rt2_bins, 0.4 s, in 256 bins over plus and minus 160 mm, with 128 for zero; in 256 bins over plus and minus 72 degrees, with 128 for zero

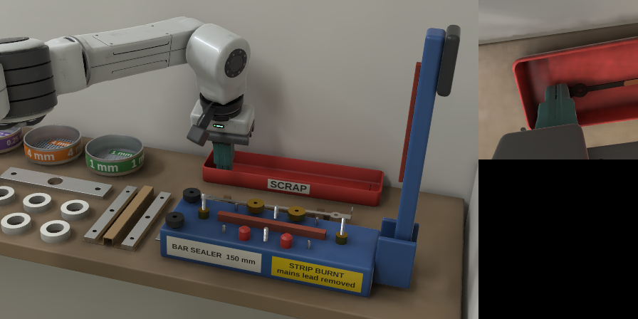R 974 -298 21, 20 -3 -98, -13 -99 0, 0. Camera -92 -416 618, 88 8 -48, 10 -99 3

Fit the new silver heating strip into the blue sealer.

0 128 128 128 128 128 128 220
